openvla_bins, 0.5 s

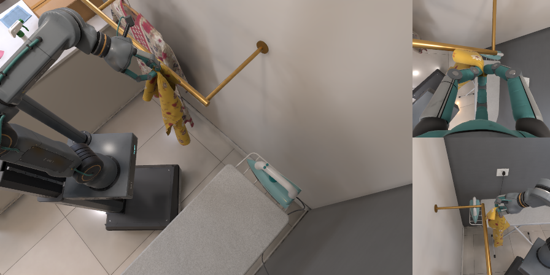R -155 -207 768, 71 19 68, 32 78 -55, 2, tips 0 -4 144, 9 8 143, -9 8 143. Camera 2085, -7 -34 -94

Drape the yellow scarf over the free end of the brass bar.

183 55 158 107 125 99 0 128 128 128 128 128 128 128 128 128
